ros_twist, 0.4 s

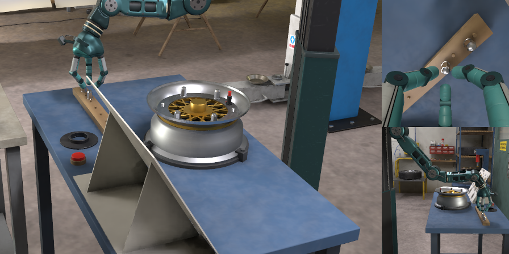R 591 208 73, 1 0 -100, -76 -65 -1, 24, tips 0 -20 152, 17 10 152, -18 10 153. Base. Camera 264 2001 813, 1 -90 -44, -100 -3 4

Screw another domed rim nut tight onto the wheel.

twist: {linear: {x: -0.003, y: -0.003, z: -0.019}, angular: {x: -0.01, y: 0.01, z: 0.00}}
gripper: {position: 0.023}
thumb: {thumb_x: 0.000, thumb_y: 0.000, thumb_z: 0.000}
index: {index_x: 0.000, index_y: 0.000, index_z: 0.000}
middle: {middle_x: 0.000, middle_y: 0.000, middle_z: 0.000}
cmd_vel: {linear: {x: 0.000, y: 0.000}, angular: {z: 0.000}}
